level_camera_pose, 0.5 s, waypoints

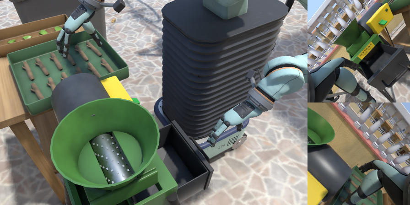R -197 394 574, 0 100 0, -88 0 -48, 81, tips 13 -10 103, 18 89 104, 3 90 105. L 187 544 396, -9 99 -5, 87 10 48, 81, tips 13 10 103, 18 -89 104, 3 -89 105. Camera 1271, -1 73 69, 100 1 0
R451598393500600500412500452081t500500500i500500500m500500500 L547636349491599495587510548081t500500500i500500500m500500500

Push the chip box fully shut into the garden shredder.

R451598394500600500412500452081 L547663365451583474573556540081
